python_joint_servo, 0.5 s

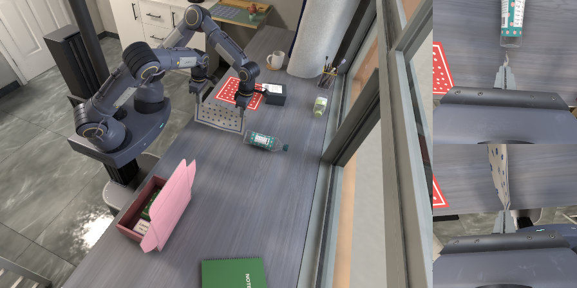R joints -44 56 24 81 -32 69 78, 323 200 150, -1 -1 -100, 0 -100 1, 2. L joints 1 39 10 79 -28 68 19, 550 199 150, 0 0 -100, -1 -100 0, 2. Torso joints 477. Base. Camera 751 -632 891, -24 62 -75, 92 40 4
right.servo_j([-0.761, 0.984, 0.415, 1.405, -0.551, 1.196, 1.363])
right.gripper.move(0.002)
left.servo_j([0.013, 0.686, 0.172, 1.372, -0.494, 1.179, 0.329])
left.gripper.move(0.002)
torso.move(0.477)
base.move(0.000, 0.000, 0.000)

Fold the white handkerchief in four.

right.servo_j([-0.844, 1.156, 0.369, 1.241, -0.572, 1.227, 1.386])
right.gripper.move(0.000)
left.servo_j([0.142, 0.718, 0.174, 1.395, -0.462, 1.076, 0.217])
left.gripper.move(0.000)
